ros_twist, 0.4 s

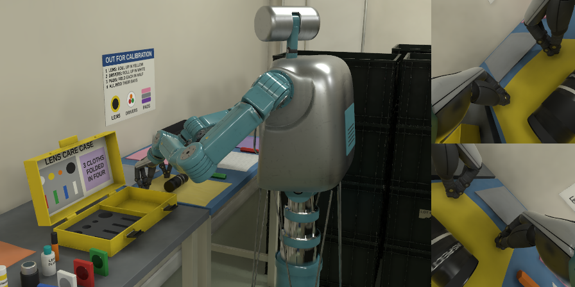R 530 36 835, 2 4 -100, 99 14 2, 0, tips 14 45 125, 22 50 125, 3 46 124. L 530 191 835, 2 -4 -100, -99 14 -3, 0, tips 14 -45 125, 19 -52 126, 4 -47 125. Base. Camera -390 1664 1462, 39 -88 -26, -92 -40 1

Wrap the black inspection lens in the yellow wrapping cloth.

right_twist: {linear: {x: -0.001, y: -0.001, z: 0.030}, angular: {x: 0.00, y: 0.00, z: 0.00}}
right_gripper: {position: 0.000}
right_thumb: {thumb_x: 0.000, thumb_y: 0.000, thumb_z: 0.000}
right_index: {index_x: 0.000, index_y: 0.000, index_z: 0.000}
right_middle: {middle_x: 0.000, middle_y: 0.000, middle_z: 0.000}
left_twist: {linear: {x: -0.003, y: 0.000, z: 0.029}, angular: {x: 0.00, y: 0.00, z: 0.00}}
left_gripper: {position: 0.000}
left_thumb: {thumb_x: 0.000, thumb_y: 0.000, thumb_z: 0.000}
left_index: {index_x: 0.000, index_y: 0.000, index_z: 0.000}
left_middle: {middle_x: 0.000, middle_y: 0.000, middle_z: 0.000}
cmd_vel: {linear: {x: 0.000, y: 0.000}, angular: {z: 0.000}}
